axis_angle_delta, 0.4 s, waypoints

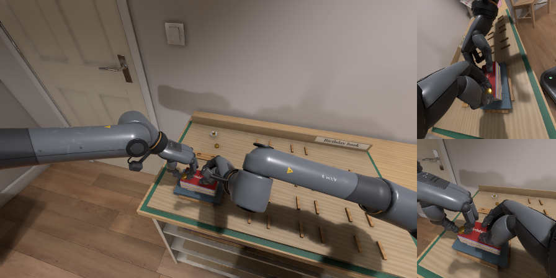R 456 25 93, 14 60 -79, 97 -23 0, 14, tips 17 32 124, 25 62 124, 6 62 124, -13 40 66. L 463 91 90, 0 1 -100, -19 98 1, 11, tips 17 -32 123, 25 -61 124, 6 -58 124, -14 -43 56. Base. Camera 131 2 559, 73 2 -68, 3 -100 0

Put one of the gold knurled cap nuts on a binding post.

right position: 0.1 0.0 -0.3; rotation: -0.25 0.96 -0.13 0.4; gripper: 1.5; thumb: 0.0 0.0 0.0; index: 0.0 0.0 0.0; middle: 0.0 0.2 0.1; ring: 0.0 0.0 0.1
left position: 0.0 -0.1 -0.1; rotation: -0.01 0.01 -1.00 43.5; gripper: 0.0; thumb: 0.0 -1.0 -0.3; index: 0.0 0.6 -0.2; middle: 0.0 0.5 -0.2; ring: 0.0 0.0 0.0
base: 0.0 0.0 0.0
